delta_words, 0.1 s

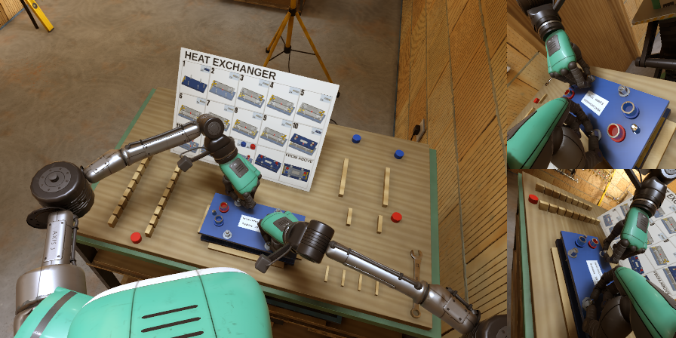R 71 835 386, 0 100 -1, -50 1 86, 0, tips 17 37 106, 18 60 109, 6 43 64, -10 41 58, -22 40 52. L -6 834 506, 0 100 0, -76 0 64, 2, tips 19 -35 106, 18 -59 109, 6 -45 63, -10 -43 56, -22 -42 51. Base. Camera 907, 3 81 59, 100 -4 0

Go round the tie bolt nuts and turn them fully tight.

R near 1 cw 8t503518488i505479486m500501499r500500500l500501499 L left 1 down 1 near 1 tipaway 0 close 2t499482489i505521485m500501500r500500500l500500500 B500500500
